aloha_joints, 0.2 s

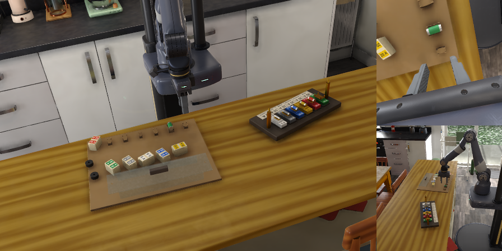R joints 12 29 104 0 46 83, 429 -76 100, 1 0 -100, -100 8 -1, 43. Torso joints 548. Base. Camera 1523 -341 823, -79 20 -58, 30 95 -9
[0.205, 0.508, 1.818, 0.005, 0.809, 1.442, 0.39, 0.548, 0.000, 0.000, 0.000]

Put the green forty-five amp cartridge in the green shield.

[0.310, 0.538, 1.814, -0.005, 0.780, 1.348, 0.39, 0.548, 0.000, 0.000, 0.000]
